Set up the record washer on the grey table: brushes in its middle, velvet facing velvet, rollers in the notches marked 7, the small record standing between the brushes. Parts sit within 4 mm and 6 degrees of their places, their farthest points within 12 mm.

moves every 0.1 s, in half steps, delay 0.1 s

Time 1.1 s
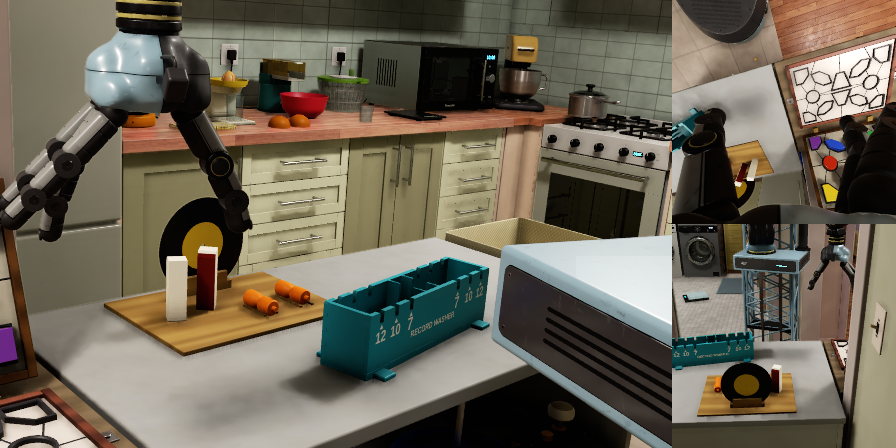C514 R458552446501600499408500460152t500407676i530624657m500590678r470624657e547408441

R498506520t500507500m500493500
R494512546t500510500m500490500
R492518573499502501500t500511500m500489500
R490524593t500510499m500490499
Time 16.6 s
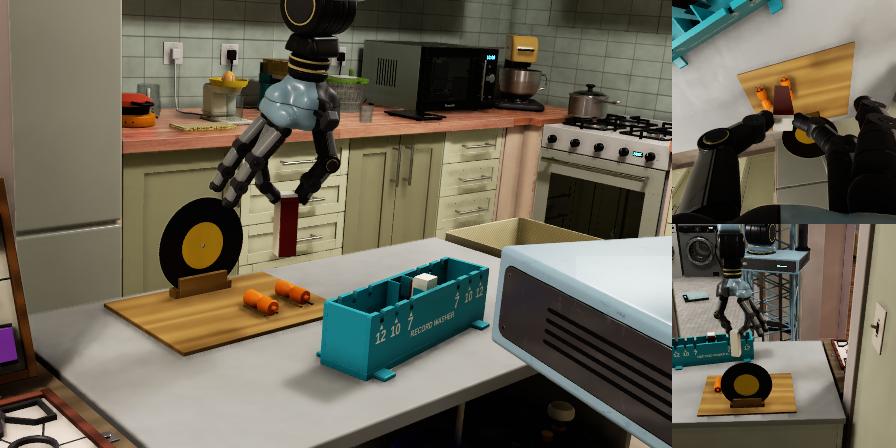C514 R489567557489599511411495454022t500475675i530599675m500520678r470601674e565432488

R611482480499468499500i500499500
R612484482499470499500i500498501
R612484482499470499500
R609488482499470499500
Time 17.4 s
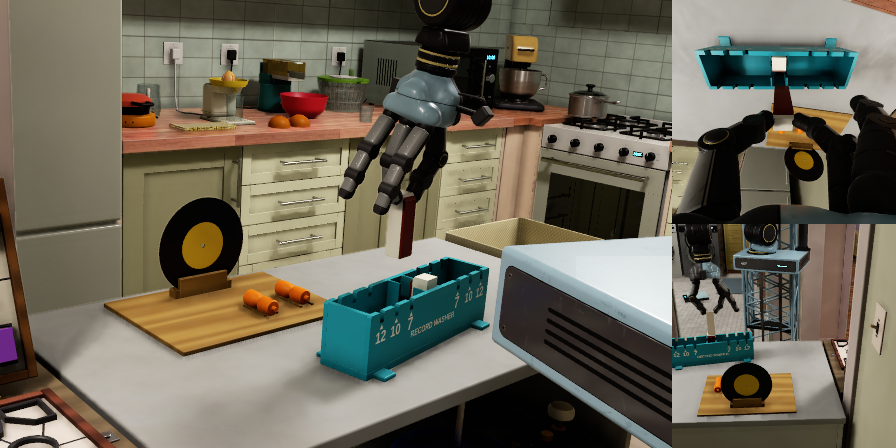C514 R531563549485599505437495423022t500475675i530595676m500520678r470599675e601419482

R506510500
hold
R501502499
hold
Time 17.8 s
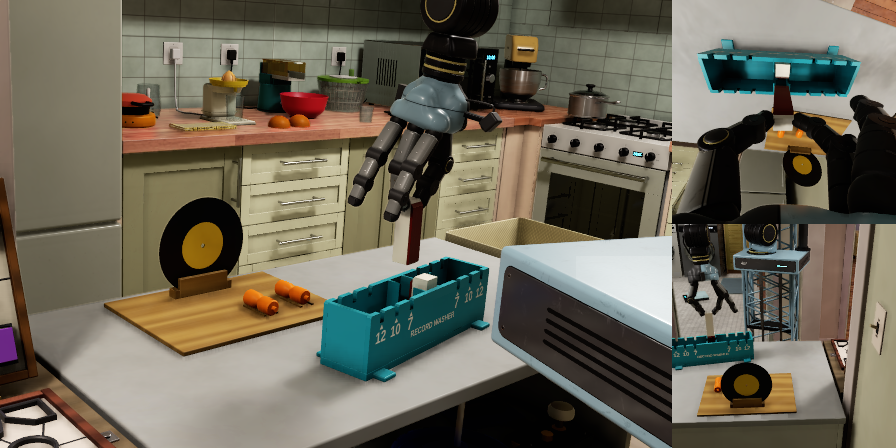C514 R532564549486599504439495421022t500475675i530595676m500520678r470599675e603420483

R500500500
hold
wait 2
R501508499501500501500
R502518494502500504500
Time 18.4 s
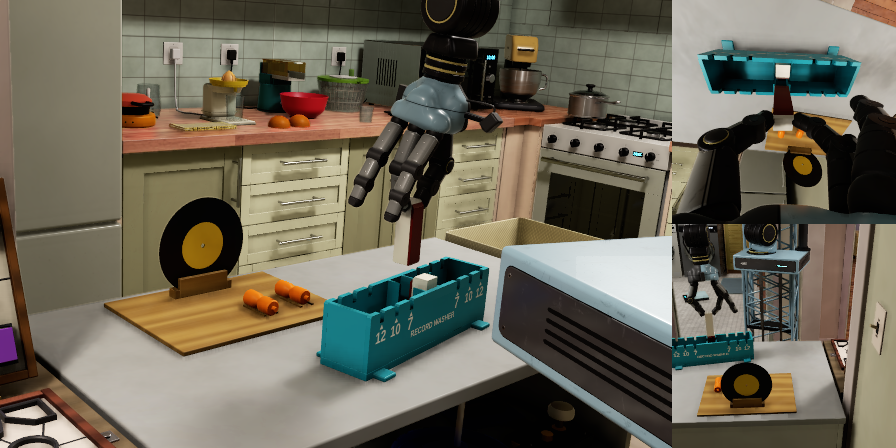C514 R532565549486599504439495421022t500475675i530595676m500520678r470599675e603420483

R504526496
R501530499
R499540499
R500550500
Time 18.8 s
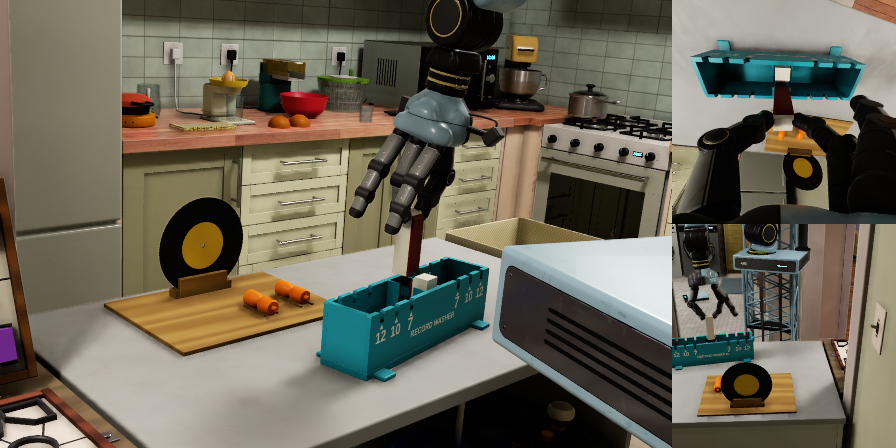C514 R533570549484599505439494421022t500475675i530595676m500520678r470599675e603422485

R500558500
R499564501
R497564500
R497556500
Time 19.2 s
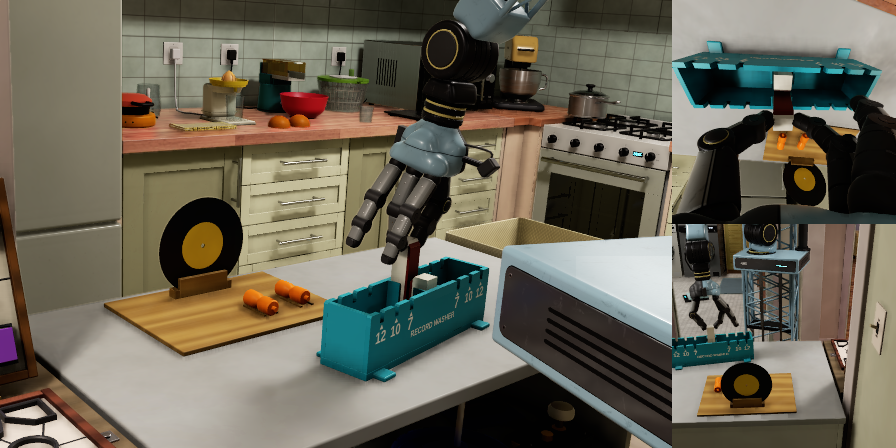C514 R533582549484599505439494421022t500476675i530595676m500520678r470599675e600428491

R500544500
R500532500
R500524500
R499518501
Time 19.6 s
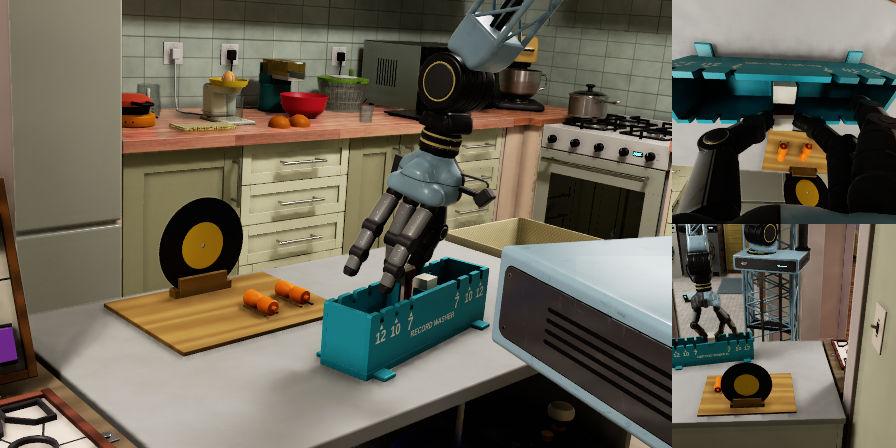C514 R533591549484599505439494421022t500476675i530595676m500520678r470599675e598433496

R499510501
R497510500
hold
R497512500
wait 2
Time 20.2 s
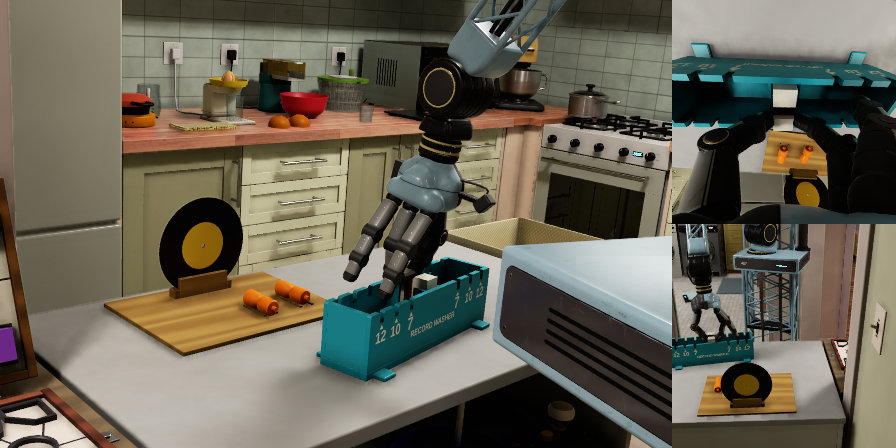C514 R533593549484599505439494421021t500476675i530595676m500521678r470599675e597434496

R499506501t500510497m500483494
R499504501t500499500m500499500
R499504501m500501500
Rt500499500
hold
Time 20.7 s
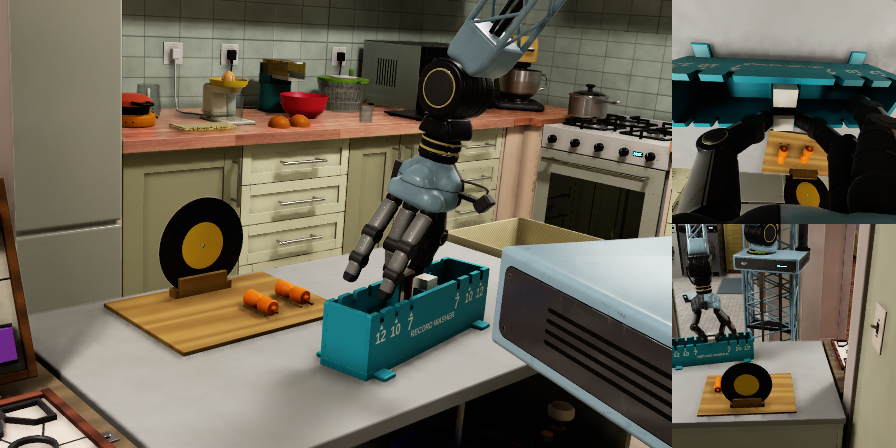C514 R533593549484599505439494421025t500474675i530595676m500523678r470599675e597434496

R499498499t500499500m500500499
R499486499t500495500i500502499m500504500r500502499
R497472500t500497500i500510495m500503500r500508495
R490454502499500499500t500494500i500514492m500506500r500512493
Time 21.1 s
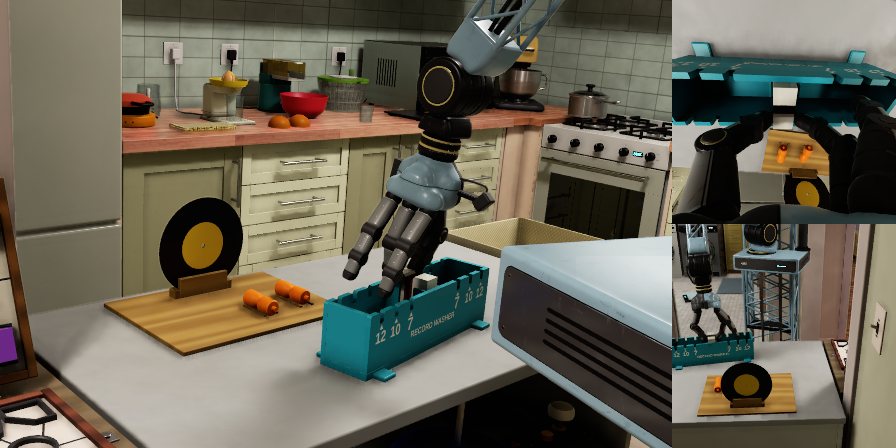C514 R532591549484599505439494421030t500472675i530595676m500525678r470600674e597433496

R476446506497502497500t500497500i500518489m500504500r500515490
R444464518497506495500i500516489r500515489
R415490527495508493500i500515489r500513490
R397516529494508495500r500509493
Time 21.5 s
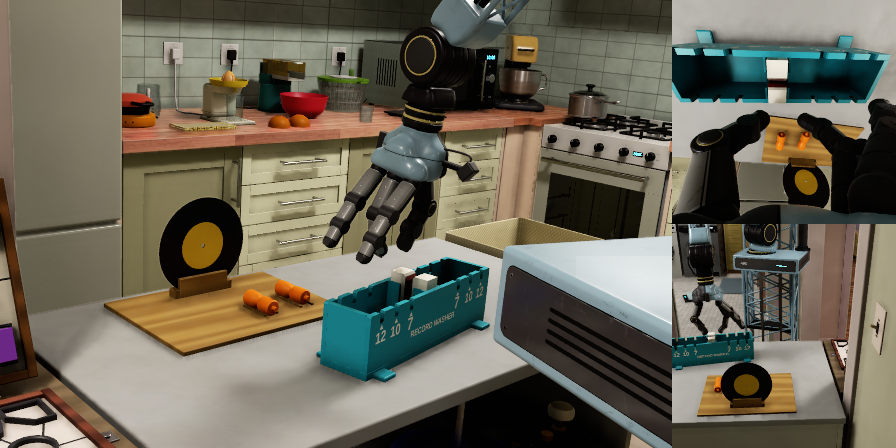C514 R524582551487599504436494423037t500468675i530615664m500529678r470617664e595430493

R394530532494508495500i500507495r500506495
R396534531494508495500i500504497
R394536529496508496500
R396538531496508496500
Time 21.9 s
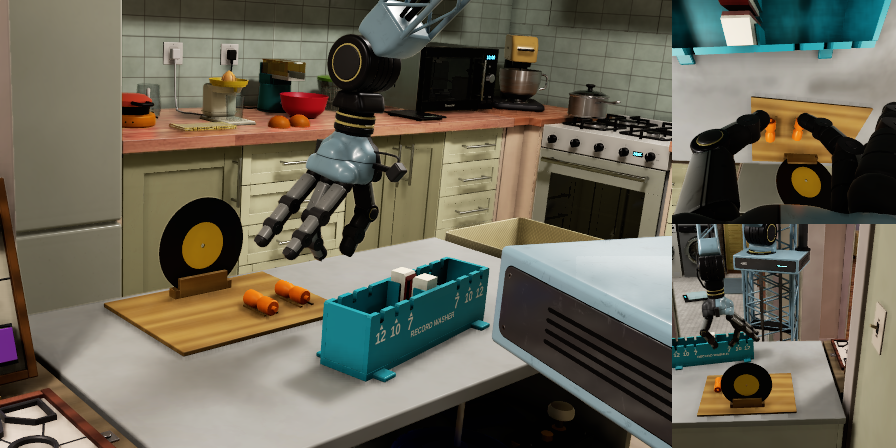C514 R502589558491600499432493427038t500468675i530624657m500529678r470624657e578442501

R401540530496508496500i500502498
R412544527497506497500
R429544520500506497500
R457534513
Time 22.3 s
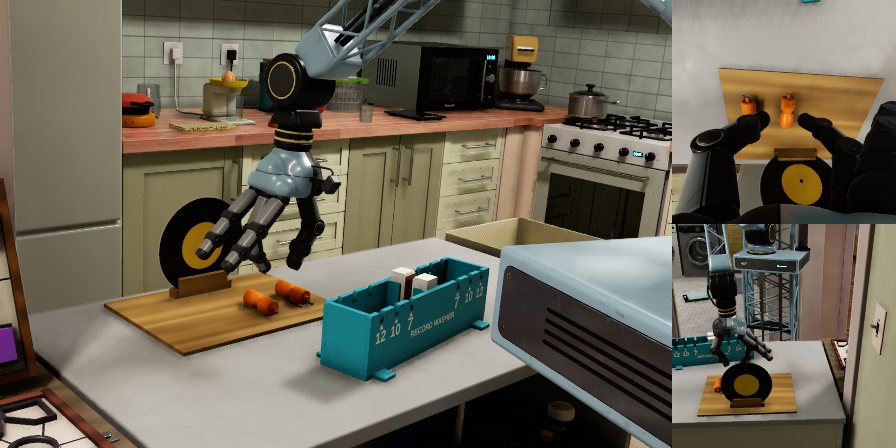C514 R482598563494600495428493431038t500468675i530622659m500529678r470624657e561459506

R479524506500502500500
R496512502
R500506503
hold
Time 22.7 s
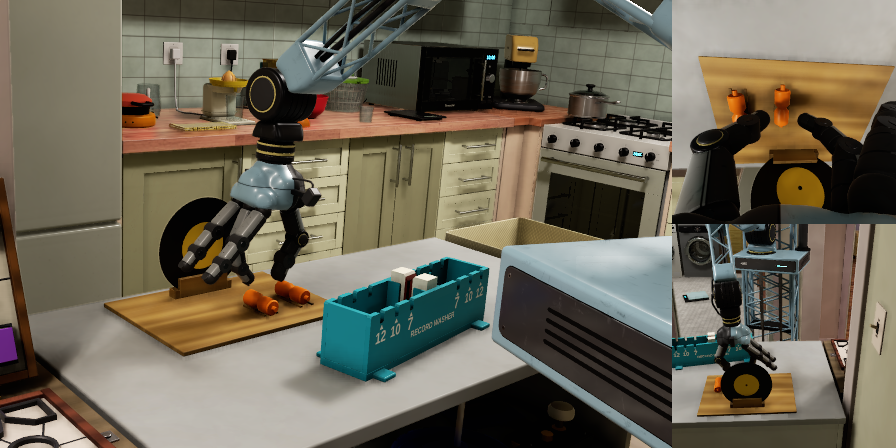C514 R477602565495600495427493433038t500468675i530622659m500529678r470624657e555467508

hold
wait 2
R500508500t500501500i500502498m500499500
R500520500t500500501m500501500
R500534500t500503500i500501499m500495499r500499501
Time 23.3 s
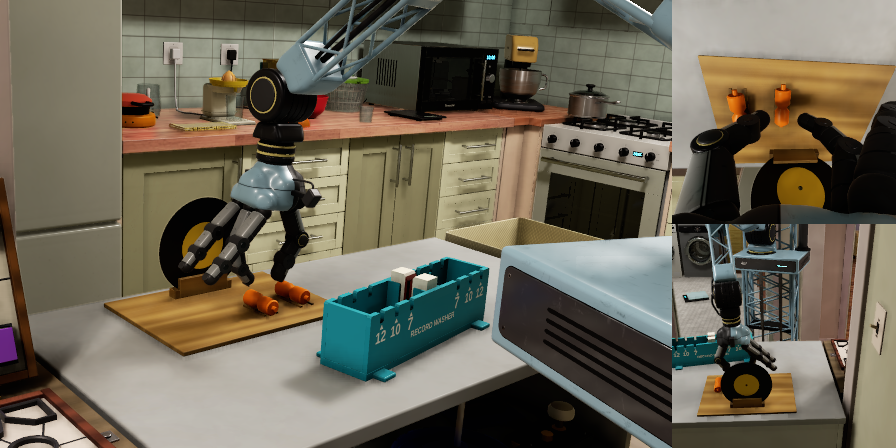C514 R477603565495600495427493432038t500468675i530622659m500529678r470624657e555467508

R501542499t500500501i500503497m500499500r500501500
R501536499i500503497m500500501
R500524500t500505499i500502498m500495499r500497502
R499514499t500502500i500503497m500500501r500499500
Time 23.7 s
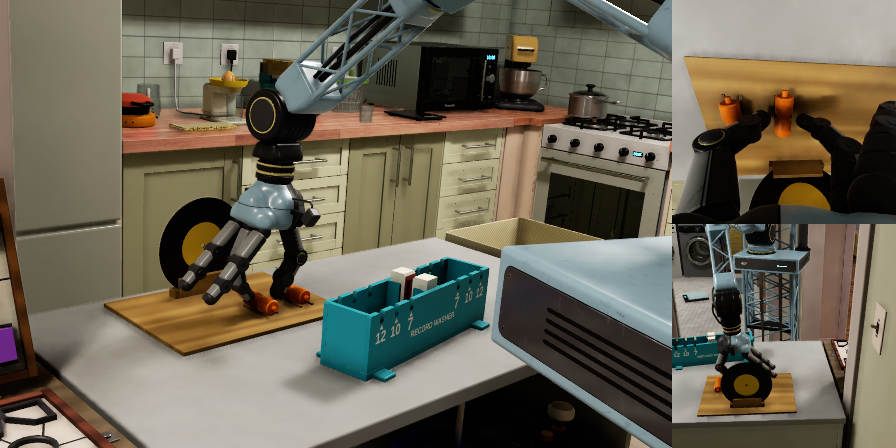C514 R477611565495600495427493432035t500469676i530621660m500527678r470625656e553472509

R499510499t500505500m500496500
Rt500505500m500496500
Rm500495500
Rt500505500m500495500
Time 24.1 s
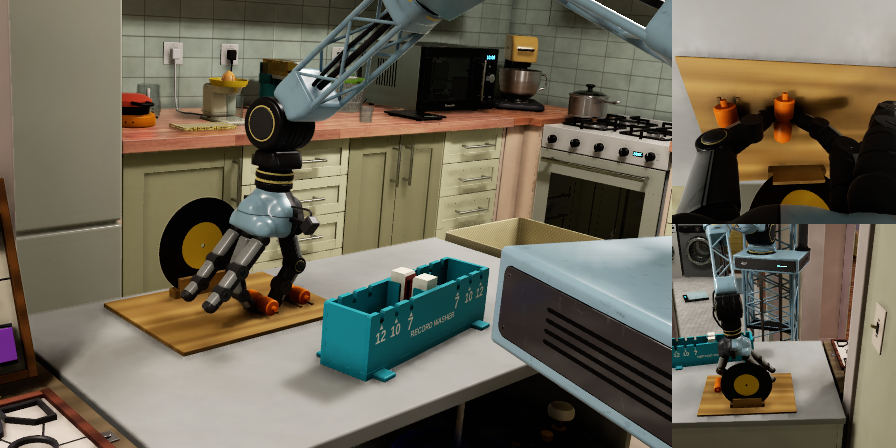C514 R477613565495600495427493432028t500473676i530620661m500524678r470619662e553474510

Rt500505500m500496500
Rt500505500m500495500
Rt500501500m500498500
Rt500504498i500503498m500493497r500504497
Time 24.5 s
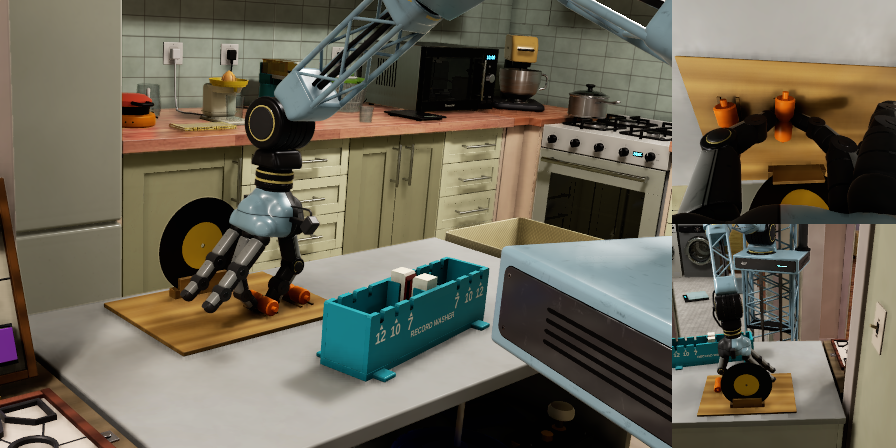C514 R477613565495600495427493432019t500478676i530620661m500520678r470619662e553474510

Rt500506497i500498502m500489495r500499501
R500498500i500493505r500494504
R500486500t500506498i500492506m500492497r500491507
R503472500i500492506m500492498r500492506
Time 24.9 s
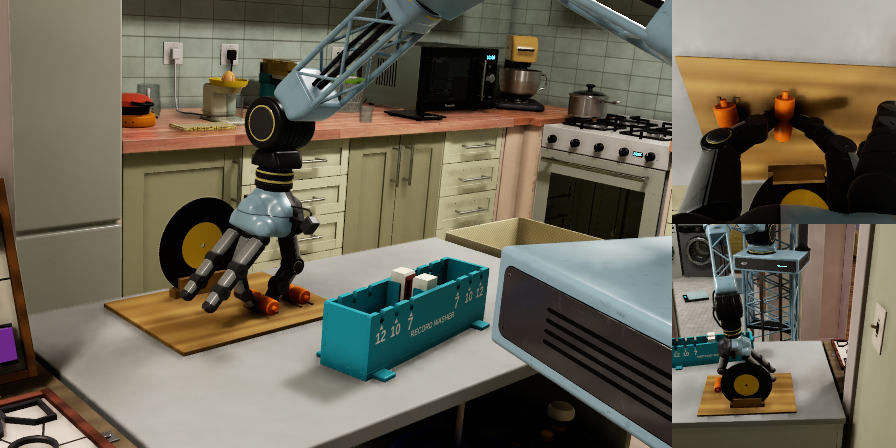C514 R477613565495600495427493432016t500479675i530619662m500518677r470619662e553474509

R506450500499498501500i500492505r500492505
R514432499496498504500i500492505r500492505
R535418499493496507500i500492505m500490497r500493504
R561420498491494508500i500492505r500493504
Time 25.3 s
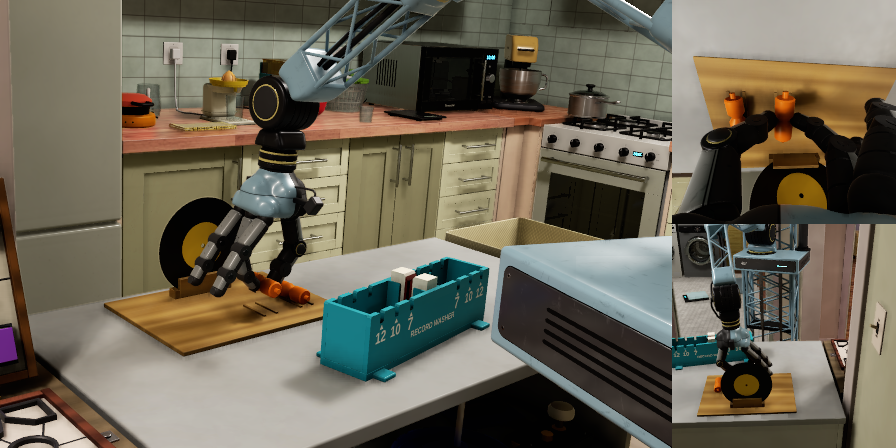C514 R478603565493600494427491432016t500479675i530608669m500519678r470608670e557467508

R582434498489494509500i500492505r500494503
R595452496488494511500t500507498i500494503m500488496r500494503
R604468493486494509500t500508497m500486494r500495502
R610476493488494508500t500510497m500484494r500495502
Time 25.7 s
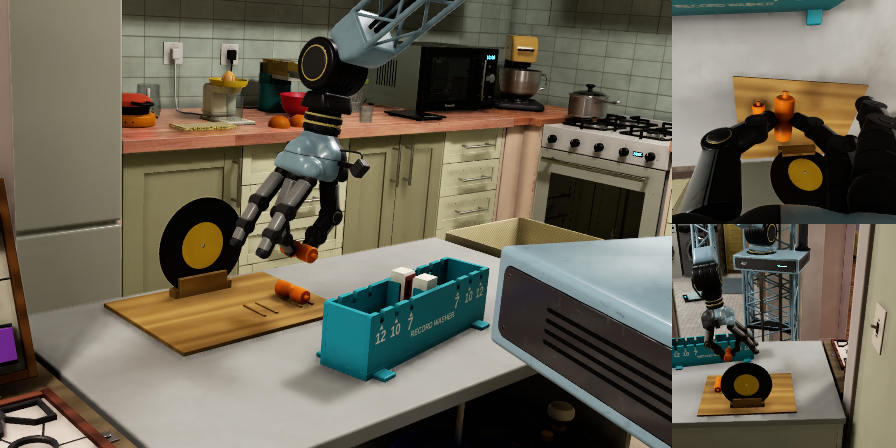C514 R494589564487598488431482430016t500479675i530600675m500518678r470600674e575456509

R609480495489494509500t500511496i500498501m500483493r500496502
R609480495489494509500t500513495i500497501m500481492r500497501
R610480493488494508500
R609482492488494508500
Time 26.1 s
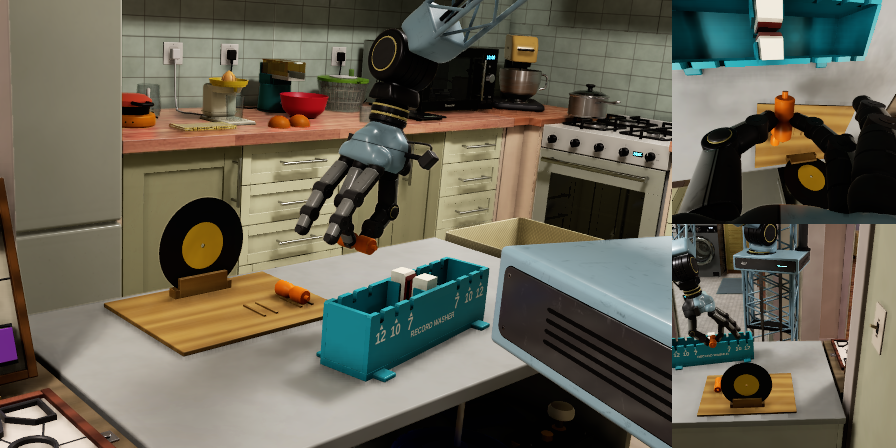C514 R517584562481596480436472428015t500480675i530597676m500517678r470596676e597451508

R606492495488494508500i500499500
R602502496488494508500
R579518498489494506500
R554530497492496506500
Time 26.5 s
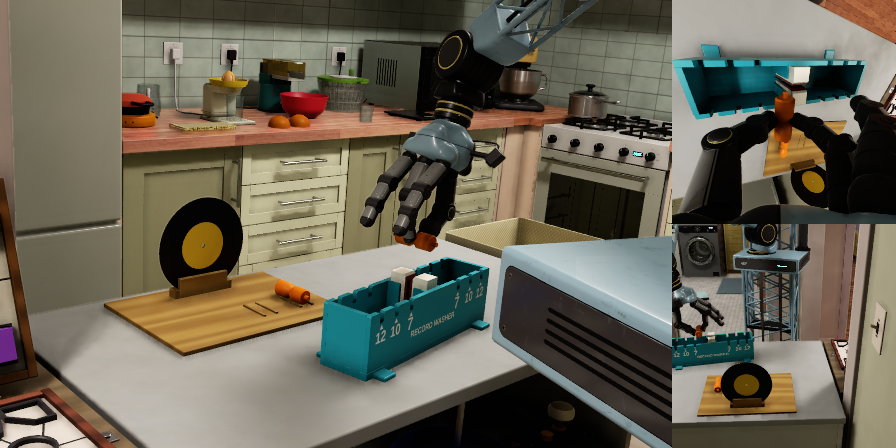C514 R539581561476593471441463428014t500480675i530595676m500518678r470594676e616450507

R525530498495498503500
R510524498t500510497m500483494
R503514500499500499500t500506498i500499501m500489496r500499501
R500506500t500505499m500492497
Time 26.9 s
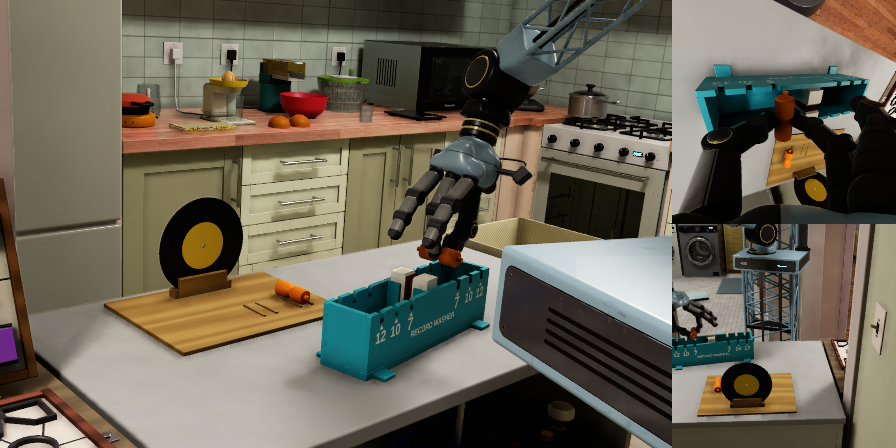C514 R547587560474591467444458429014t500480675i530594676m500518678r470594676e622456509

hold
R500500500m500491497r500501500
hold
R500500500
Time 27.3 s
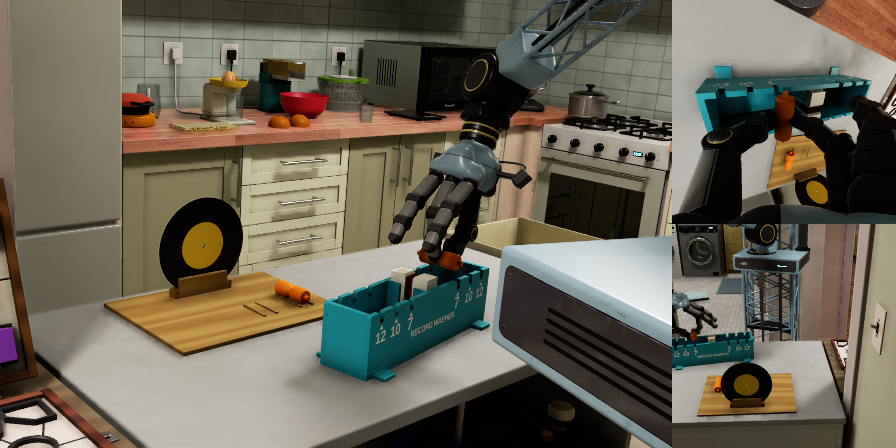C514 R547588560474591467444458429016t500479676i530594677m500518678r470595677e622456509

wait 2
R497508500500500503500
R496518502
R496524502
R497526500
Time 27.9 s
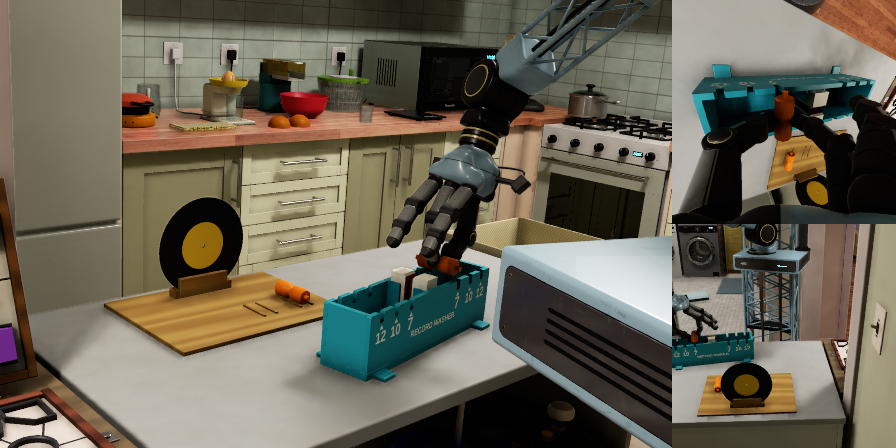C514 R546591561473590467444457429016t500479676i530594677m500518678r470595677e622458510

R499526499
R500526500
R499524501t500507498i500501499m500489496
R500516500t500506498m500491497
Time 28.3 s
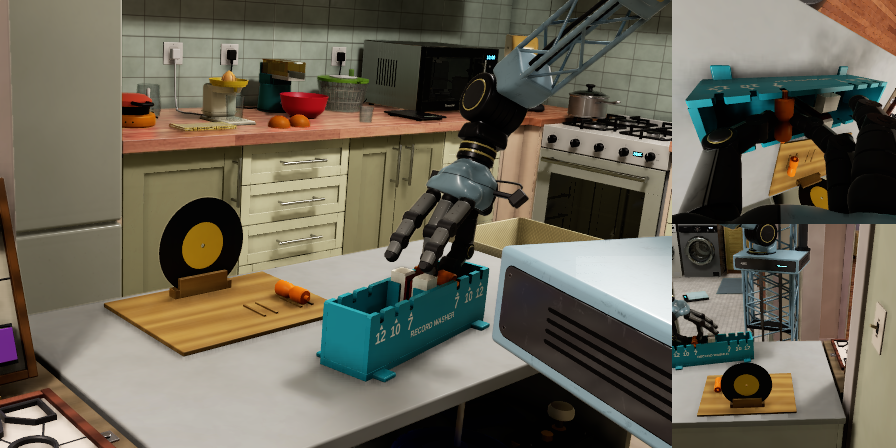C514 R546596561473590467444457429015t500479676i530594677m500518678r470595677e622461512

R500508500t500507498m500489496
Rt500505498m500491497
R500504500t500506498m500490496
Rt500507497m500488495
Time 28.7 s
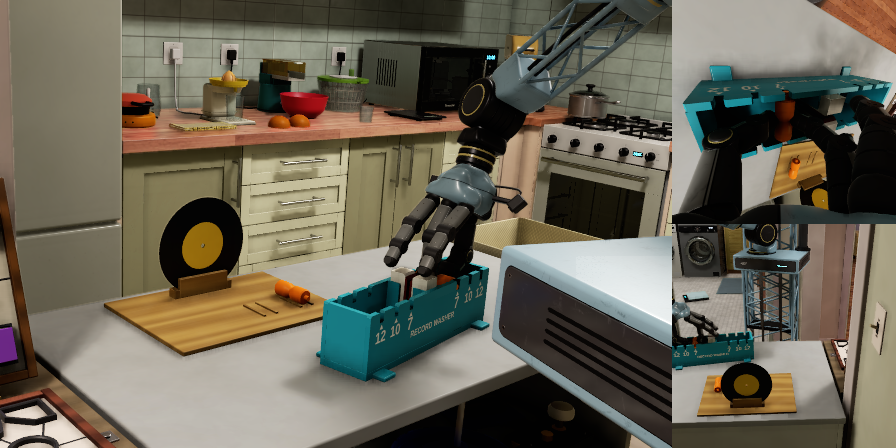C514 R546598561473590467444457429015t500480676i530594676m500518678r470595677e621463513

Rt500508497m500485494
Rt500509497m500483494
Rt500510496m500481492
Rt500511496m500479492
Rt500508497m500484494
R500500497t500503499m500495498
Rt500499500m500501500
hold
